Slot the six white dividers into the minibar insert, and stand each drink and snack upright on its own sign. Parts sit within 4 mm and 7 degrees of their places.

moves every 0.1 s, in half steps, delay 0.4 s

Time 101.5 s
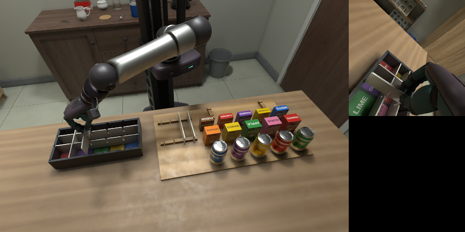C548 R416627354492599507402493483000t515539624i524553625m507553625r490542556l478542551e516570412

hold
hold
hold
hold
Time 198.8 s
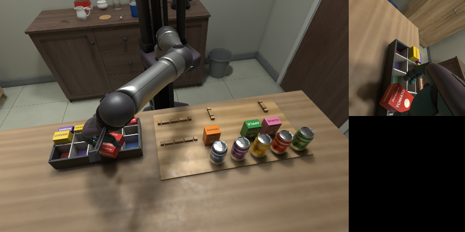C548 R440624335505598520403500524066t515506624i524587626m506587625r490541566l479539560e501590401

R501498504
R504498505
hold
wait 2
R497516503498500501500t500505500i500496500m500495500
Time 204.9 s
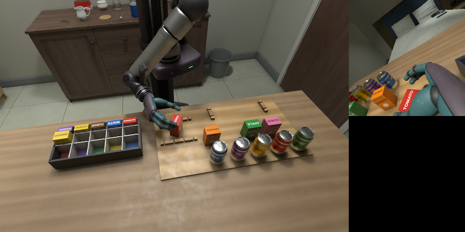C548 R497628366591538485484500401067t515505624i524587625m506588625r490540561l478539555e514553424

R509488496481440549500r500500502e527512504
R510488498476438548500e529510508
R511488500473438545500r500500501e529506512
R512490502470438542500e533504517
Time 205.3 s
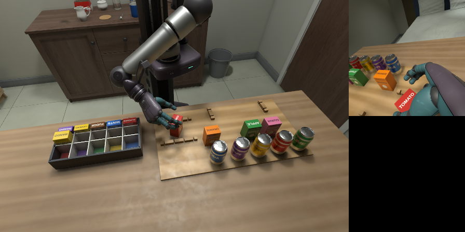C548 R497627366574565516522500402067t515506624i524587625m506588625r490540564l478539558e517555423

R512492504465440537500e532500522
R512494504460440535500e534498525
R512496504456440530500e533494528
R513498506457440526500e529492529
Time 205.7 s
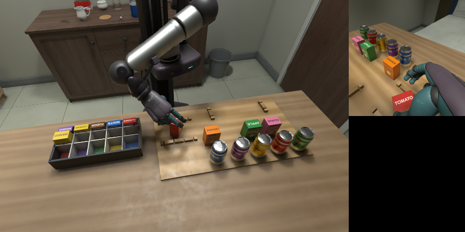C548 R497626366542586529557500418067t515506624i524587625m506588625r490540566l479539560e523557425

R511500506461446520500e524492527
R506502504473464513500
hold
hold
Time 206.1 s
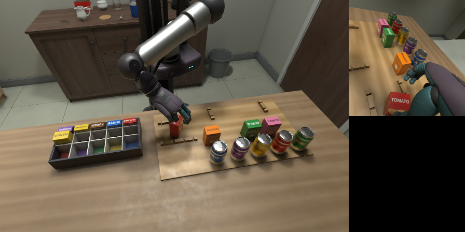C548 R498625366512598517583500444067t515506624i524587625m506588625r490540566l479539560e528557429

hold
R499498503500500500500
Rt500505500i500495500m500495500
R497502503
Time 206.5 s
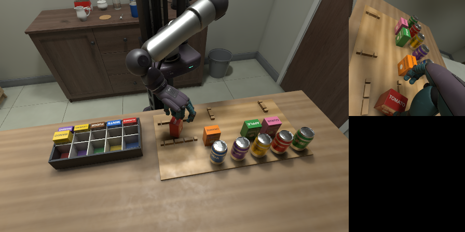C548 R499625366500600500594500466067t515506624i524587625m506588625r490540566l479539560e531556432

R495508504t500505500i500495500m500495500
R494510502t500504500i500495500m500495500
R493512503t500504500i500495500m500495500
R493510503t500504500i500495500m500495500
R493510505t500504500i500495500m500495500
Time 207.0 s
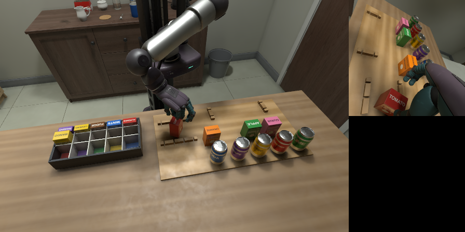C548 R499626366500600500594500467058t515510624i524583625m506584625r490540566l479539560e532556433

R495510504t500504500i500495500m500495500
R495512504t500504500i500495500m500495500
R494516502t500504500i500495500m500495500
R496518501t500504500i500495500m500495500
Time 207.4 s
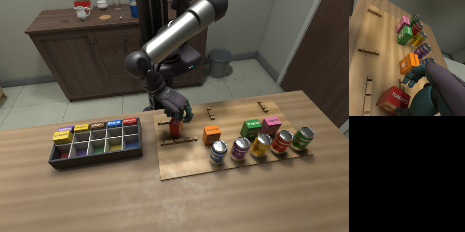C548 R498628366500600500594500467048t515515624i524577625m506578625r490540566l479539560e531556432

R496514501t500504500i500495500m500495500
R499508503t500501500i499500500m500498500
Rt500504499i499498499m500499499
Rt500509499i499496499m500497499r500500498l500500498
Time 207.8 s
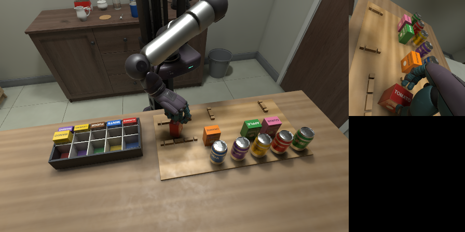C548 R498630367500600500594500467037t515519624i524571625m506571625r490540566l479539560e531557431

R498500501t501512498i500494499m500495498r500500497
Rr500500497l501500497
Rt501511498i500493499m500493498r500500497
Rr500500497l501501498
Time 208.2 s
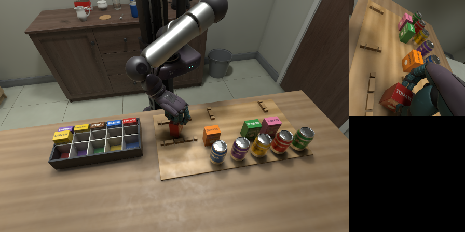C548 R498632367500600500594500467034t515521624i523570625m506570625r490540566l479539559e531557431

Rr500500497l500500498
R496500501
R496502501t501512498r500501497l500500498
hold
Rr500501498l500501498
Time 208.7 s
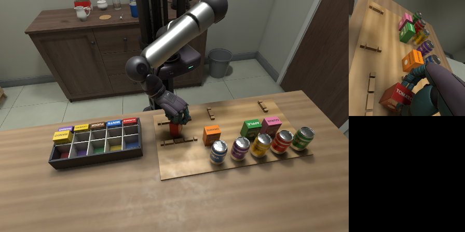C548 R497632367500600500594500467032t515522624i524569626m507569625r490540561l479540556e531557430

hold
Rr499501498l500501498
hold
R498492501
R498476501r500502499l500501499e502496506
R491450499e496486510
R482420499e486476512
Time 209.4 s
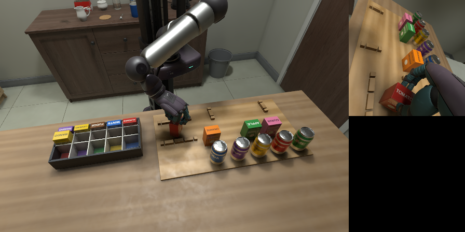C548 R497632367500600500594500467032t515522624i524569626m507569625r490542557l478541552e531557430

R457406494500506500500e470472506
R422408488500518500500e447466497
R390432484500534500500e431466489
R369458479499546498500e428478477
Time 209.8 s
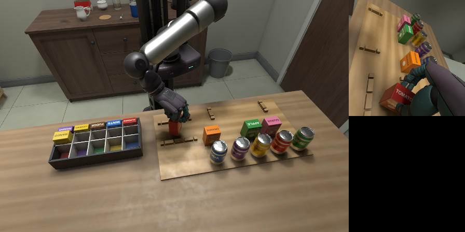C548 R497627366500600500594500467032t515522625i524568626m507569625r490543555l478542551e531557431

R360482478500554500500e434498464
R357494477500556500500e439512455
R356498478500558500500e441518455
R356498478498558501500e437520456
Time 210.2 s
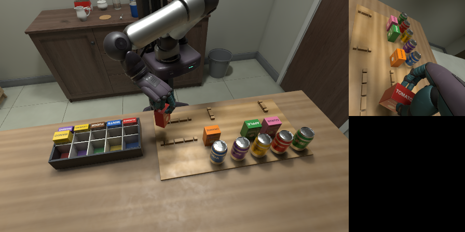C548 R483613364500600500589500455032t515522625i524568626m507569625r490543555l478542551e523551431

R356498478498558501500e435524457
R357498477498558501500e434526459
R356498478500556500500e431530461
R356500478500556500500e427532462
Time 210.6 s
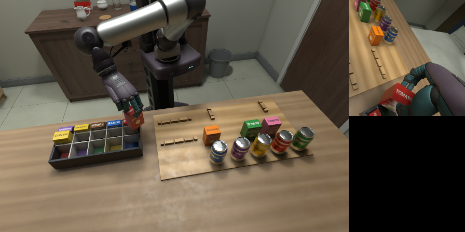C548 R458611360501600501568500427032t515522625i524568626m507569625r490543555l478542551e511551424

R363504479500550500500e426534465
R377512482499538503500e426534471
R404520487499524503500e437532478
R439528492
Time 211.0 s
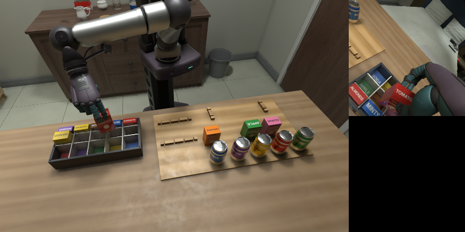C548 R432611356501600500539500408032t515522625i524568626m507569625r490543555l478542551e499556417

R468524496
R489514500498502501500
hold
hold
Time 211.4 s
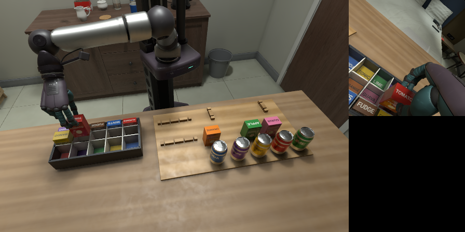C548 R411614353500600501518500402032t515522625i524568626m507569625r490543555l478542551e485562412

Rm499495499
R501496502
R501500502
R503504503502500499500
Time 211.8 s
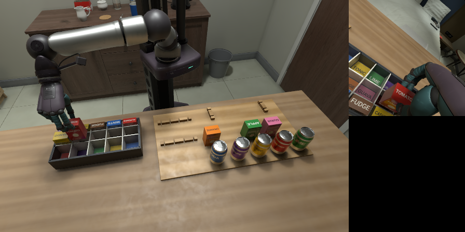C548 R409617352500600500517500401032t515522625i524568626m507569625r490543555l478542551e482564410

R505512502504502499500
R505522502
R503534501
R501550502e501520487
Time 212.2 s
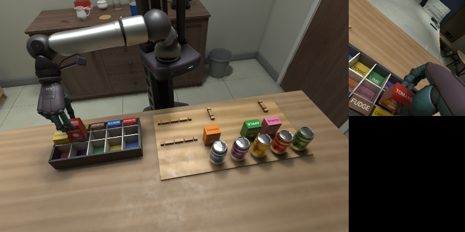C548 R409617352500600500517500401032t515522625i524568626m506569626r490543555l478542551e482564410

R501554502e501524487
R501550502e501522487
R501538502e499516492
R501522502e500510494
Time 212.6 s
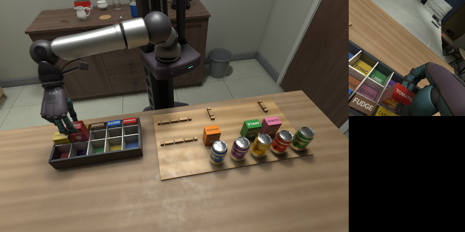C548 R409622352501600502516502401032t515522625i524568626m506569626r490543555l478542551e483565410

R500512504
hold
hold
R501500502
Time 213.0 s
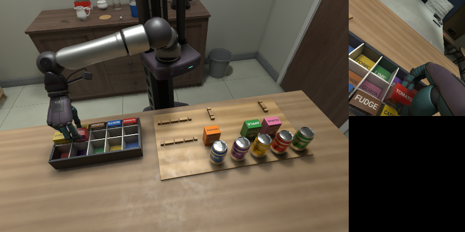C548 R409631352501600502516501401032t515522625i524568626m506569626r490543555l478542551e483569407

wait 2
Rt501506499i499497499m500497499
R499494503t499500500i500499500m500500501
R499480503t500498500i500502500m500502500
R503460503t500496500i500504500m500504500
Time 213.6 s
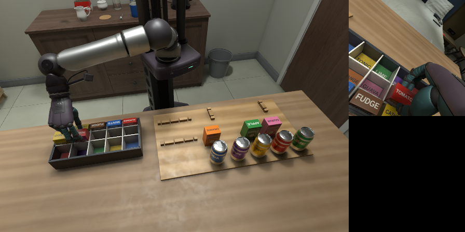C548 R409632352501600501516501401032t515522625i524568626m506569626r490543555l478542551e483570407

R523440504t500491500i500512500m500511499r500499502l500499501
R550432506t500494500i500510500r500496504l501497503e542466520
R589448507m500506500r500499505l500499504e579466525
R622472509r500499503l501499503e609468530
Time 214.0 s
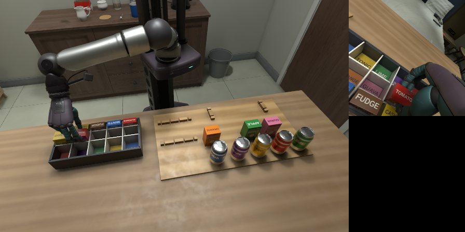C548 R409631352501600502516502401035t515520625i524569626m506570626r490543555l478542551e483569407

R643490512r500500506l501499506e626470540
R650496513e628474550
R650498515t500501500i500499500r500500504e624480558
R650500515500498500500r500500502e620486564
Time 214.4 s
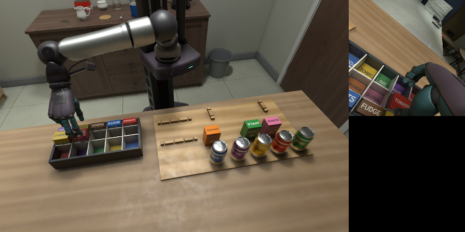C548 R417621352501600501516501401052t515513625i524580626m506580625r490541559l478540553e490564411

R650500513e616490570
R652500513e610496575
R651498511e605502579
R649498512e598508584
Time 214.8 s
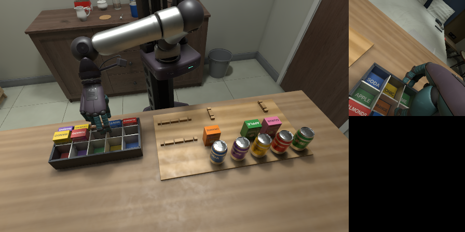C548 R442620354500600501516501401052t515513625i524580626m506580626r490541565l479539559e512559418

R649500512e592514584
R650500513e584520587
R650500513e578524587
R647500512e571530586
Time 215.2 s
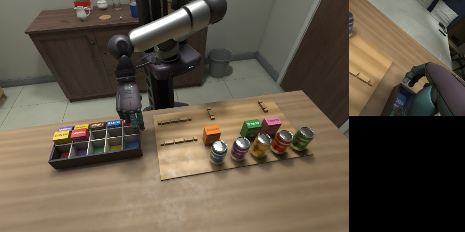C548 R469620356500600501517501401051t515514625i524580626m506580626r490540566l479539559e532558431

R649498512e565534582
R649498512e557536578
R649498512e551538574
R646500510e545540570
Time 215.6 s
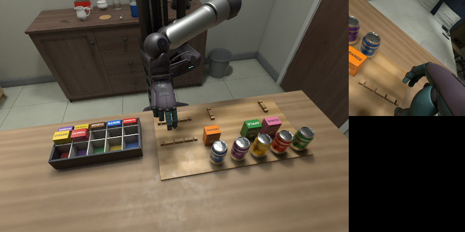C548 R496620357500600501517501401051t515514625i524580626m506580626r490540566l479539559e548561447

R646500510e539542564
R647500512499498498500e534544558
R649500512e530544548
R649498512e527546541
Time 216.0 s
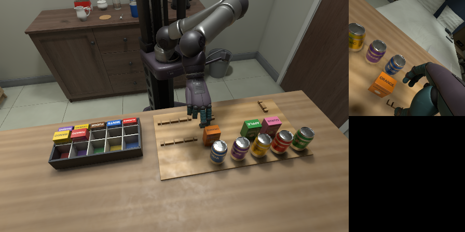C548 R522620359500600501516501401051t515514625i524580626m506580626r490540566l479539559e559567461

R646500510500500500500
R644502511
R636508510e516542513
R620516510e514540507
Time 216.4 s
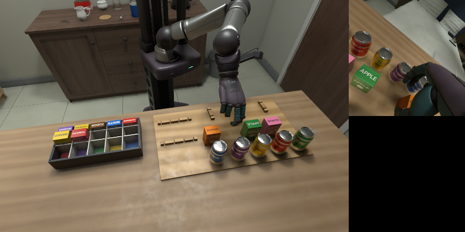C548 R549620361500600500517500401051t515514625i524580626m506580626r490540566l479539559e566575471

R583526508e512538504
R549528504
R520522503
hold
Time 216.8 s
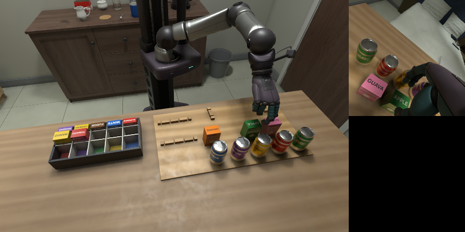C548 R575621362500600500517500401051t515514625i524580626m506580626r490540566l479539559e569582476

hold
hold
hold
hold
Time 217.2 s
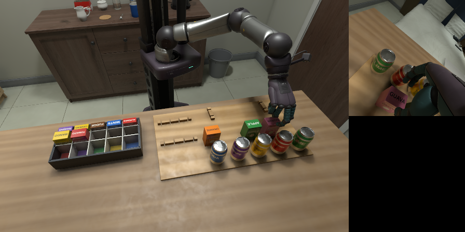C548 R587625363500600500517500401051t515514625i524580626m506580626r490540566l479539559e571587476

hold
R496496500
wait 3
R496514501t500505500i500495500m500495500
R494528502
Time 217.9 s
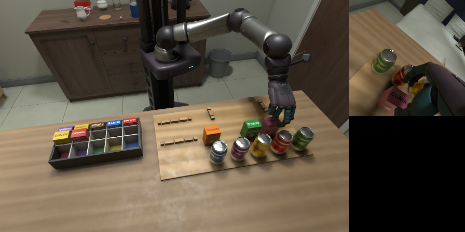C548 R587626363500600500517500401051t515514625i524580626m506580626r490540566l479539559e571587476

R495534504t500505500i500494500m500495500
R497526503t500504500i500494500m500494500
R497516503t500504500i500494500m500494500
Rt500504500i500494500m500494500
R498502501t500501500i500499500m500494500
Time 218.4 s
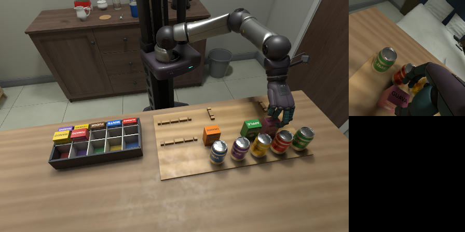C548 R587628363500600500517500401044t515517625i524576626m506576626r490540566l479539559e571588477

Rt500504499i499497499m500498499
Rt500509498i499496499m500498498r500500498l500501498
Rt501514497i499494499m500496498r500500497l501500497
Rr500500497l501500497
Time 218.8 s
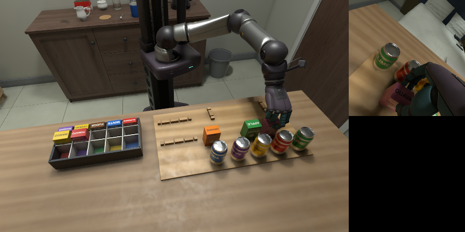C548 R586631363500600500517500401035t515521625i524570626m506570626r490540566l479539559e571589477

R496496500i499493499m500494499r500500497l501500497
R496480500r500500497
R496458501r500500497l500500498e497490497
R496422501r500500497l500500498e493476492
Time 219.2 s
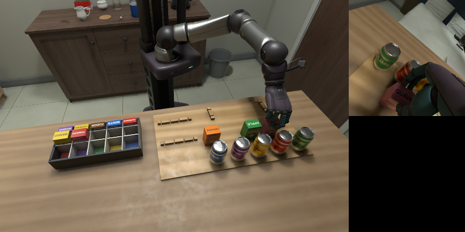C548 R587632363500600500517500401033t515522624i524569626m506569625r490541564l479539558e571589477

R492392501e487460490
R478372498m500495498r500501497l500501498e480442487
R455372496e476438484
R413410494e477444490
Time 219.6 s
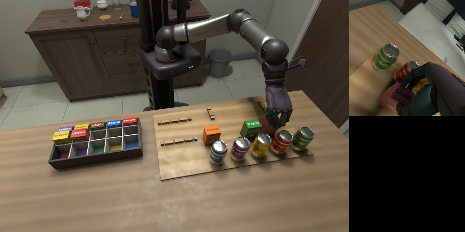C548 R586629363500600500517500401032t515522624i524569626m506569626r490540561l479539555e571588477

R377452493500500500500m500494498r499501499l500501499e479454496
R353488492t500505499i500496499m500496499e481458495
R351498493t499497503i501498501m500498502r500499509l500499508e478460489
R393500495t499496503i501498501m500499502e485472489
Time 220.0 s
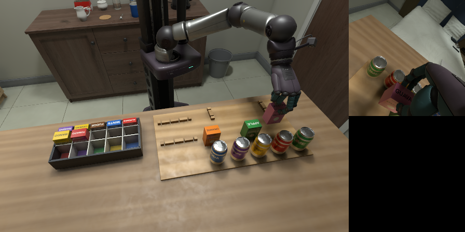C548 R583609363500600500517500401031t515522624i523568626m506569625r490541557l479540552e568579475

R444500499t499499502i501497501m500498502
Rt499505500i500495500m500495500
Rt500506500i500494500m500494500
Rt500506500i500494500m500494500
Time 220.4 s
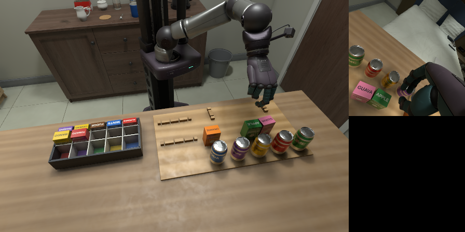C548 R561604362500600500517500401013t516534623i523561625m506562624r490541559l478540553e564571474

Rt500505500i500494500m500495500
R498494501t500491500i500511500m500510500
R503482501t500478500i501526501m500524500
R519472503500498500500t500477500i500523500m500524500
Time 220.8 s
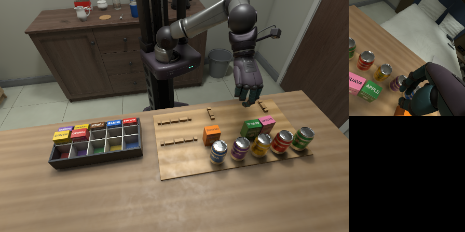C548 R554604362500600500517500401007t515535625i524556626m506558626r490540566l478539560e563569473

R550472506500494500500i499516498
R582484510499490498500i499506498e507510508
R607506513499486498500e513522512
R608534513500484500500i500501500e518532512
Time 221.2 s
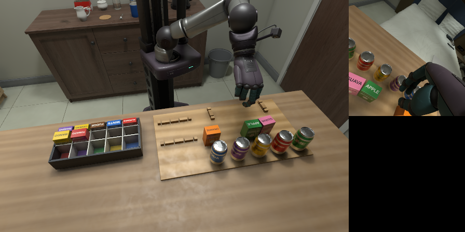C548 R554603362500600500517500401021t515529625i524564627m506565626r490540566l478539560e563569473

R591572511500484500500e520538512
R563598507500486500500e520542513
R535608506e520544512
R517596504e516540509
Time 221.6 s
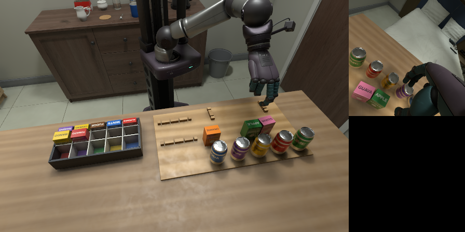C548 R566600363500600500522500402051t515514625i524579625m506580626r490540566l478539560e564570474

R503572503e513532506
R501548502
R498524501
hold
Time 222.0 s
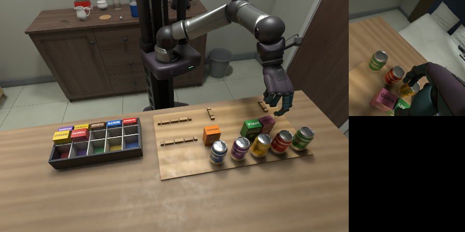C548 R580615364499600500530500405052t515514625i524580625m506580626r490540566l478539560e567577476

hold
hold
R498514501t500506499i500495500m500494499
R499530498
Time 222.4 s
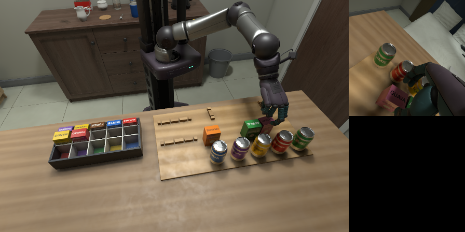C548 R581625364500600500530500405052t515514625i524580625m506580626r490540566l478539560e569581477

R500534500t500505500i500495500m500495500
R498528501t500504500i500495500m500496500
R496516501499500498500i500496500m500496500
Rt500504500i500496500m500495500
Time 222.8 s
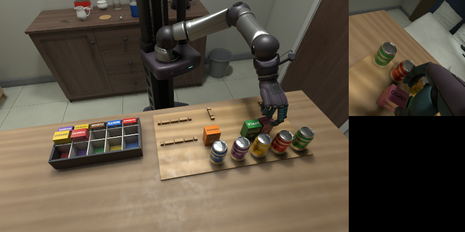C548 R581627364500600500531500405046t515516624i524577625m506577625r490540566l478539560e569581477

Ri500496500m500495500
Rt500501500i500499500m500499500
Rt500506499i500498500m500499499r500500499l501500499
Rt500510498i499497499m500497498r500500497l501500497
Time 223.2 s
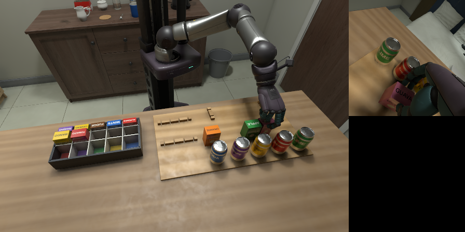C548 R581632364500600500531500405036t515521624i524572625m506572625r490540566l478539560e570583478

Rt501511498i499496499m500496498
R497496499t501512498i499494499m500494499r500500497l500500497
R497480499t501511498r500500497l500500498e499500498
R498458501l500500498e497490497
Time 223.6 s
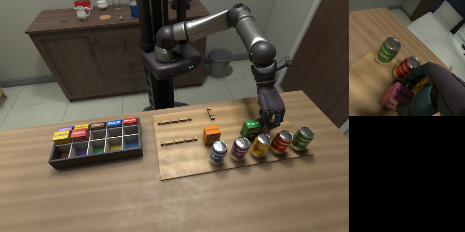C548 R581632364500600500531500405034t515522624i524571625m506571625r490540565l479539559e570583478

R498422501r500500497l501501498e491476495
R496390501e486460491
R491366499r500501497l500501498e479450485
R485354500e473442481
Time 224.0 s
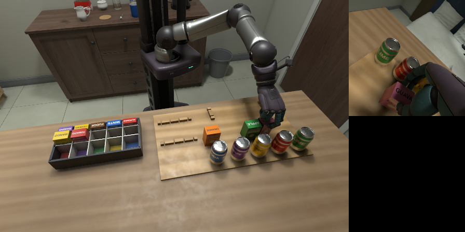C548 R581631364500600500531500405032t515523624i523570625m506570625r490540561l479540555e570583477

R460366497e470442480
R429388496r499501498l500501498e468442480
R392430494500502500500e473450485
R365466491e473456485
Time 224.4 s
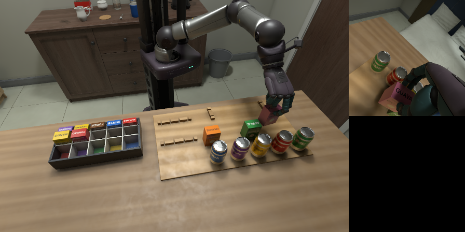C548 R581612364500600500531500405032t515523624i523570625m506570625r491541558l479541553e567577476

R347490490500504500500r500502499e474460483
R344498491500504500500e471462477
R344498491500504500500e468462470
R344500491500504500500e464462463
